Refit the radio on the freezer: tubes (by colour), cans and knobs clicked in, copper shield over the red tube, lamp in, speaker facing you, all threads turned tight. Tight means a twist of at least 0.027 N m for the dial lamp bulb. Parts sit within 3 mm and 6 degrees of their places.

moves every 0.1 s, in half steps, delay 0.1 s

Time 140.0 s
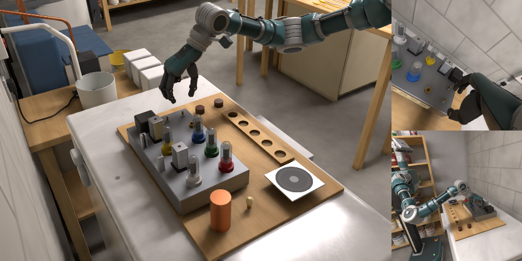C537 R487638471497600498412497452043t515518625i524576625m506576625r490540565l478539558e573618523

R546554577
R541558566500498500500
R533558553
R521552532
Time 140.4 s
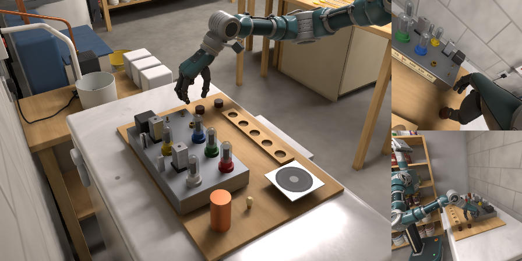C537 R496649485497600498413496451043t515518625i524576625m506576625r490540566l478539560e587618537

R511538516
R505522504
hold
hold
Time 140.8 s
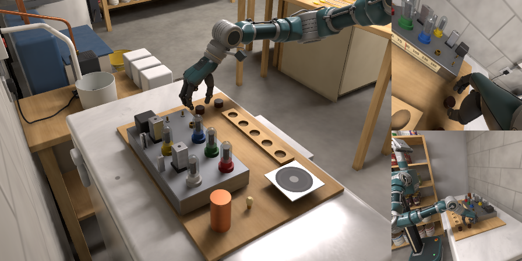C537 R498656489497600498413496451043t515518625i524576625m506576625r490540566l478539560e592618539

hold
hold
hold
R501498496
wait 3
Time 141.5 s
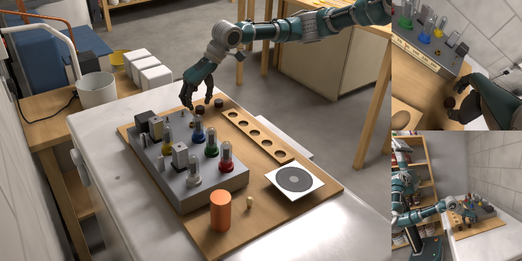C537 R497656488497600498413496451043t515518625i524576625m506576625r490540566l478539560e592619539

R506506500503498497500t500503500i500497500m500498500
R510514501504498495500t500505500i500498500
R508520501t500502500i500498500
R506522500501500498500t500505500i500495500m500495500
R504516499t500505500
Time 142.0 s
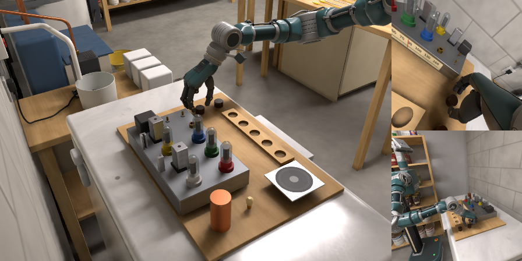C537 R498658489499600500413499450038t515521625i524574625m506574625r490540566l478539560e592619539

Ri500495500m500495500
Rt500505500i500495500m500495500
Rt500505500i500495500m500495500
Rt500505500i500495500m500495500
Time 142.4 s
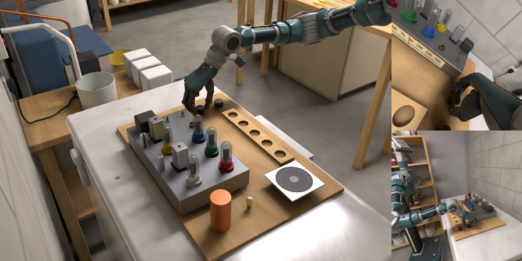C537 R499660489500600500413500450028t515525625i524569625m506569625r490540566l478539560e592620539

Rt500502500i500499500m500499500
Rt501511497i499495499m500496498r500500499l501500499
Rt502520493i499492497m500492496r500500497l501500497
Rt502524491i498489496m499489495
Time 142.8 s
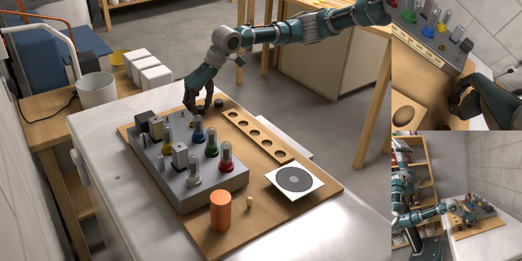C537 R499660489500600500413500450024t515527625i524566626m506566625r490540566l478539559e592620539

R501486498t501519494i498491497m499491497r500500497l501500497
R501464496t501514496i499493498m500492498r500500497l501500498
R496438488l501500498
R490420473m500492497r500500497l500500498
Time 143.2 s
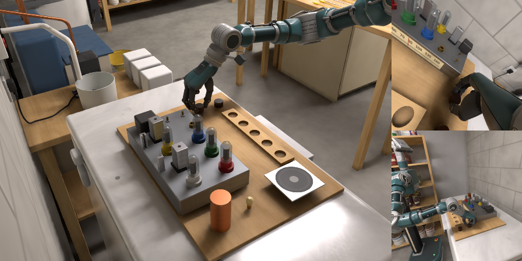C537 R498658489500600500413500450021t515529624i523565625m506566625r490540562l479540556e592619539

R480420451l500500498
R468436430
R462458418r500501498l500501498
R462476418
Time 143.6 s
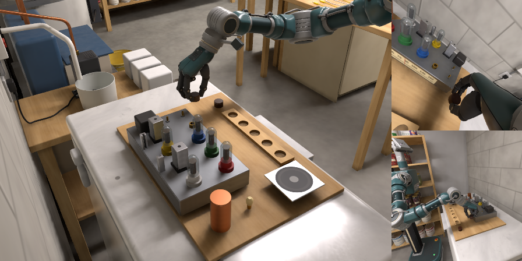C537 R494644481500600500413500450021t515529624i524565625m506566625r490540559l479540553e583617534

R470492433
R482504454r500501499l500501499
R492508474
hold
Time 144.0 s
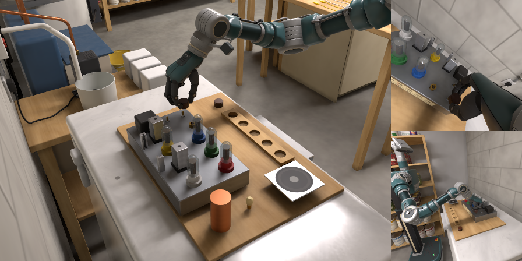C537 R487641467500600500414500450021t515529624i524565625m506566625r490541557l478541552e573619522

R501500496r499501499
hold
hold
R503500499
R501506498t502512497i499494499m500494498r500501499
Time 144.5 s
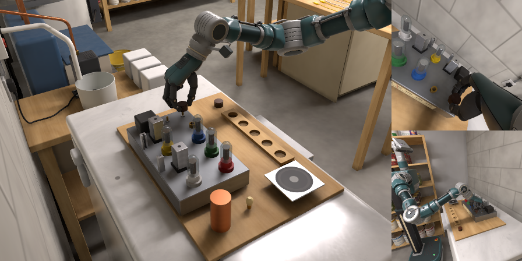C537 R487642466500600500413500450021t515529624i524565625m506566625r490542556l478541551e573620521

R501510498
R503512499498500499500t501511497
R503510499t501510497i499495498m500495498
R503510499t501509498
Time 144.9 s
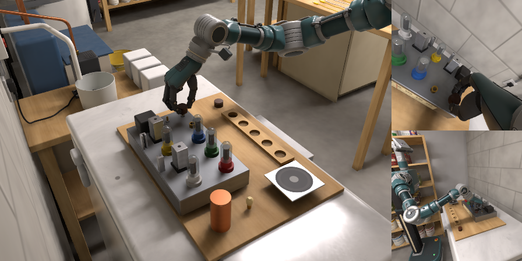C537 R487644466500600499413500450022t515529624i524565626m506566625r490543556l478541551e573620521

R503512499t501508498i499497499m500496499
R504512499t501512497i499495499m500495498
R504512499t502520494i498491498m499491497r500500501
R504510499t503527490i498487496m499487495
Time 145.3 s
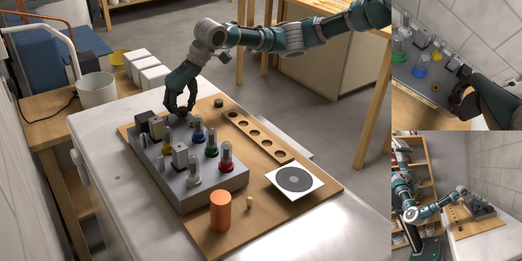C537 R487647466500600499413500450022t515529624i524565625m506566625r490543556l478541551e574621521

R504510499t503527490i498487496
R504516499t504530488i498485495m500485494r500501499
R504520499t504535484i497482493m500482492
R506524502t505537483i497481493
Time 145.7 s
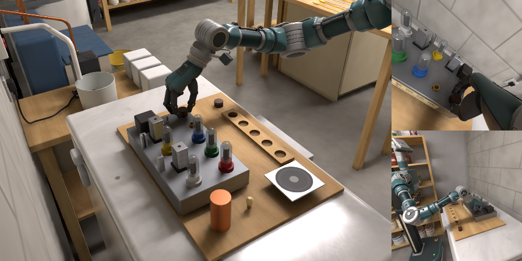C537 R487647466499600499413499450020t515530624i524564625m506566625r490543556l478541551e574622521

R506528502t504536483m499481492
R506532502
R508534503t504537482m499482492
R508540503
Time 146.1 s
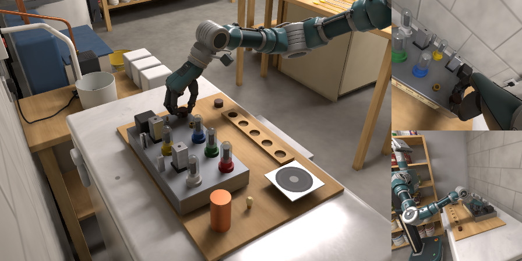C537 R487648466498600498413497450019t516531624i523564625m506566624r490543556l478541551e575622521

R508544503
R498502499500500500500
R498494499503500499500
hold
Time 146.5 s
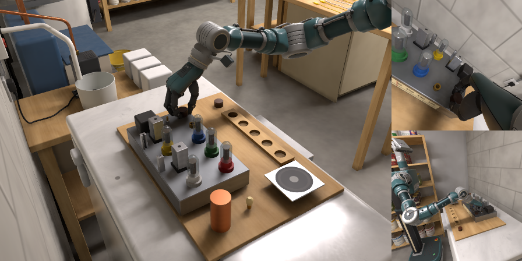C537 R487648466498600498413497450018t517532623i523564625m507566624r490543556l478541551e575622521

hold
R504498501500500500500
hold
Rt501534484i498483494m498483493
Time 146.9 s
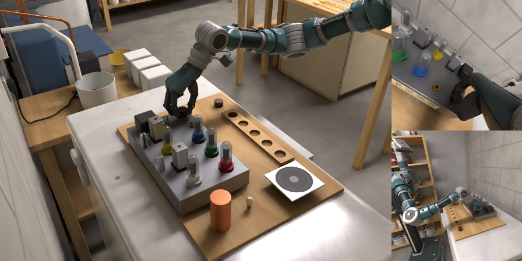C537 R487648466499600498413498450018t518531624i523563625m507566624r490543556l478541551e575622521

R504498501503500499500t500518494i499492497m499492497
R504496501t500499500i499500500m501500500
R502494501i500501500m501501500
Rt500498500i500501500m501501500
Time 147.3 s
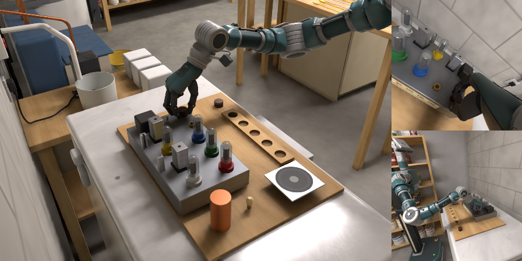C537 R487648466499600499414499450022t518530624i523565625m507567625r490543556l478541551e575622521

R503486499t500499500i500501500m500501500
R504472499t500497500i500502500m500503500
R503464499t498489500i500509500m500510500r500500503l500499503
R501466498i500510500r500498506
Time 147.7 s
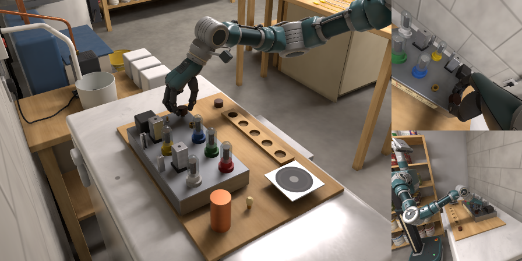C537 R487645466499600499413499450027t518527624i523568625m507570625r490543556l478541551e574621521

R501476498t497493500i500507500m499506500r500496505l501497504
Ri500502500m499500500r500498505l501499504
Rm499498500r500501503l501499504
Rt499501500m500500501r500500504l500500503
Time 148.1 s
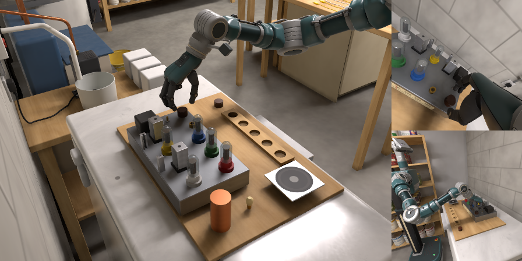C537 R486641466499600499413499450044t515518624i523576625m506577625r490540563l479539556e573619521

Rt500507500i500494500m500495500l500500503
Rt500511500i500489500m500490500
Rt500511500i500488500m500488500
Rt500510500i500488500m500488500
